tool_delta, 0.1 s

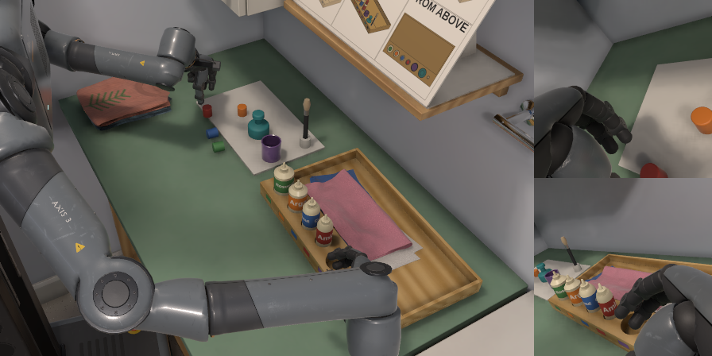R 93 849 653, -58 61 53, 68 0 74, 53, tips 17 12 124, 27 81 125, 6 81 125, -13 40 67. L -166 909 1273, 0 100 0, -21 0 -98, 45, tips 17 -16 123, 26 -78 125, 6 -78 125, -13 -40 67. Camera 991, -1 69 72, 100 1 0

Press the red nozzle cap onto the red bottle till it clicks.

R500500500500500500499t500500500i500500500m500500500r500500499 L501499508500500500495t500499500i500502500m500502500r500500500
